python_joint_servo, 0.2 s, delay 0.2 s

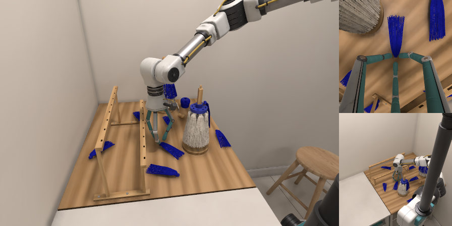R joints 58 56 -87 75 82 -64 21, 548 -462 32, -3 6 -100, 100 -1 -3, 22, tips 0 -18 200, 15 9 200, -15 9 200. Torso joints 531. Base. Camera 760 143 518, -34 -80 -49, -92 38 1
arm.servo_j([1.019, 0.972, -1.512, 1.318, 1.425, -1.121, 0.366])
arm.gripper.move(0.022)
arm.move_thumb(0.000, -0.018, 0.200)
arm.move_index(0.015, 0.009, 0.200)
arm.move_middle(-0.015, 0.009, 0.200)
torso.move(0.531)
base.move(0.000, 0.000, 0.000)

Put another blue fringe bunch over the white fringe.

arm.servo_j([1.005, 0.954, -1.512, 1.290, 1.423, -1.105, 0.358])
